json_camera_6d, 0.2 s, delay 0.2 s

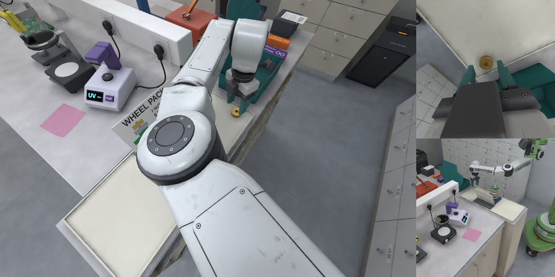R 99 -117 587, 0 50 87, -58 -70 41, 51. Base. Head 8 60. Camera 519, 0 -50 -87
{"arm": {"position": [0.099, -0.117, 0.587], "rotation": [-0.812, 0.506, -0.290, -0.583, -0.702, 0.408], "gripper": 0.051}, "base": [0.000, 0.000, 0.000], "head": [0.140, 1.048]}

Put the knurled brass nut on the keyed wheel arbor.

{"arm": {"position": [0.098, -0.110, 0.598], "rotation": [-0.812, 0.507, -0.289, -0.583, -0.703, 0.407], "gripper": 0.051}, "base": [0.000, 0.000, 0.000], "head": [0.140, 1.048]}
